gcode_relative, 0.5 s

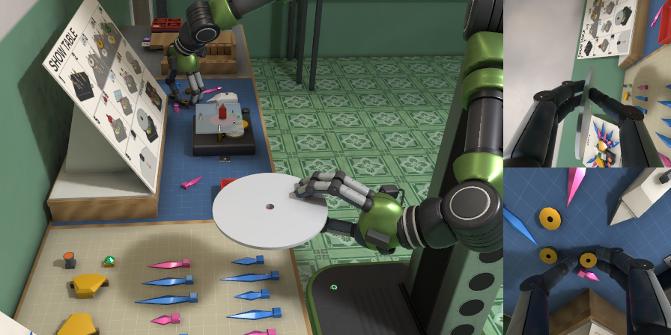R 580 -316 17, 0 0 -100, -76 64 0, 27, tips 0 -22 145, 12 22 147, -12 22 146. L 384 335 177, 88 -45 17, 15 -8 -98, 0, tips 0 9 144, 12 -7 146, -12 -6 146. Base. Camera 528 928 625, -9 -83 -56, -100 9 2

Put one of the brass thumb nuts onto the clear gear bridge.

T1 G91 G1 X0.0 Y0.0 Z0.0 A0.0 B0.0 C0.0 S12.4
T1 M100 (thumb) 0.0 5.4 0.0
T1 M100 (index) 0.0 -6.0 0.1
T1 M100 (middle) 0.0 -5.2 0.0
